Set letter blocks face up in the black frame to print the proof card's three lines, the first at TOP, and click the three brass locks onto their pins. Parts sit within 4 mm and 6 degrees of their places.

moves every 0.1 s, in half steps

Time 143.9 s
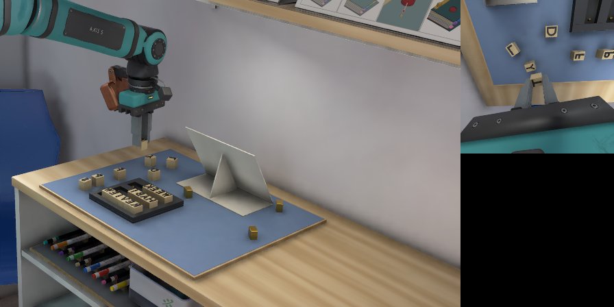C521 R455659665500600500443500418021

R496492347500516500500
R495494340500516500500
R494494341499516498500
R496494354499514498500
R495496373497514500500
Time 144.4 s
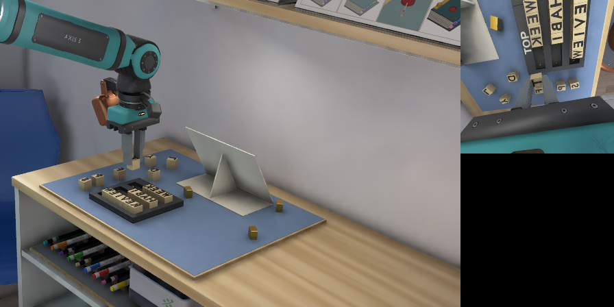C521 R455658632501600500434501425021

R497502403
R497508432497508500500
R498510460
R499510482
R499506493500500500500
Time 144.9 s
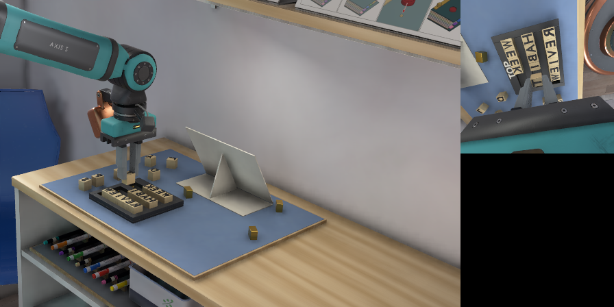C521 R454660618500600499430500429021

hold
hold
hold
R500502500
R499508501
R499518501
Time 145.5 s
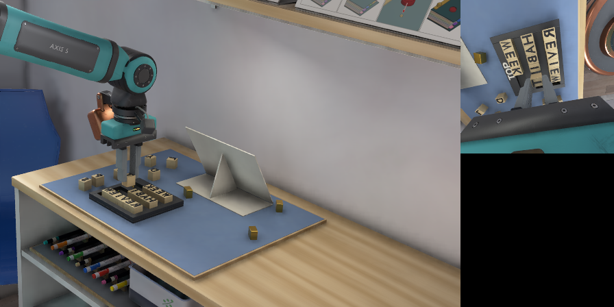C521 R454661618500600499430500429021

R497526500
R499526499
R499524499
R500520497
R500516497
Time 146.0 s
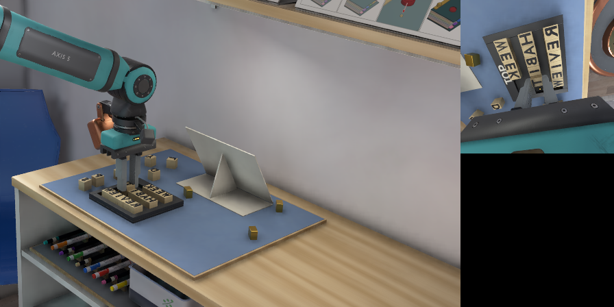C521 R454666618500600499430500429021

R503510497
hold
hold
hold
R499498499500500500510
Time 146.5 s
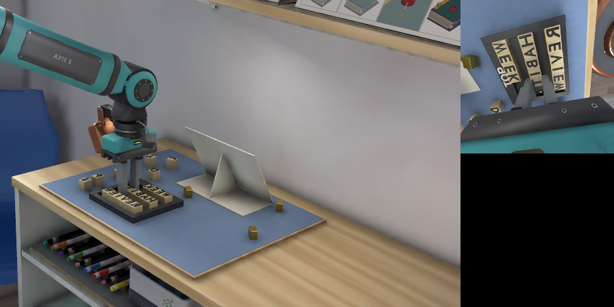C521 R455668618500600499430500429021

R499498499500500500508
hold
hold
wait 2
R499480499
R496466499
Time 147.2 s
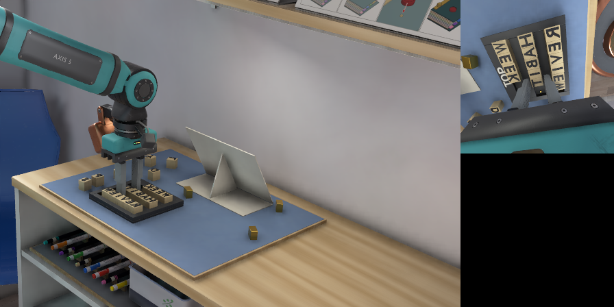C521 R455667618500600499430499429029

R484458504500498500500
R466462511500494500500
R435476525500488500500
R409486535500484500500
R392494540500482500500
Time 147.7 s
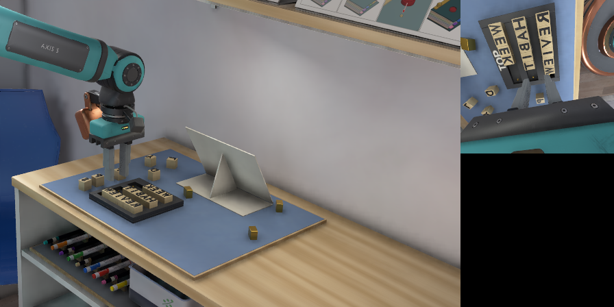C521 R446661621500600499434500425029

R394496540501480502500
R413502530501484502500
R436508522501488502500
R464512512
R483512507
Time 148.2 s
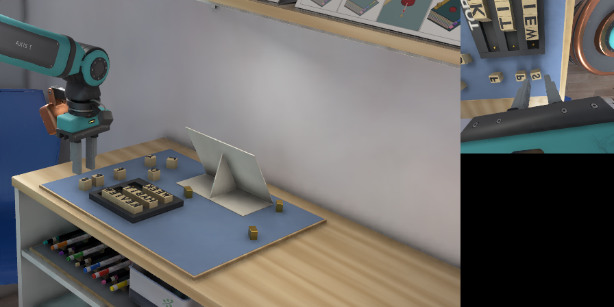C521 R429662628500600499442500418029

hold
hold
hold
hold
R499504498
R500510500500502500500
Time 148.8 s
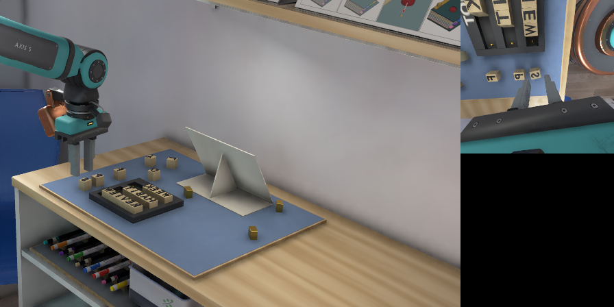C521 R428663628500600499443500418029

R500518500
R500524500
R499524498
R499520498
R500514497
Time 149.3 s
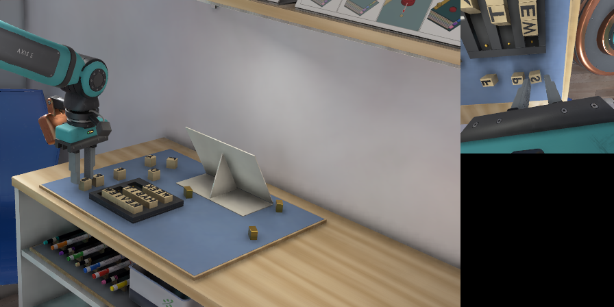C521 R428668628500600499442499419029

hold
hold
R499500498
R499500498502500499471
hold
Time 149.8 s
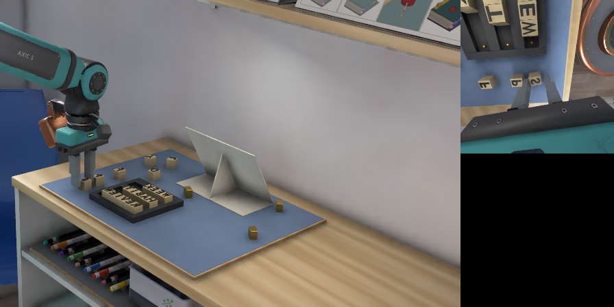C521 R428669628500600500442500419021

R499498498
hold
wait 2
R499486498
R499474498
R499460498
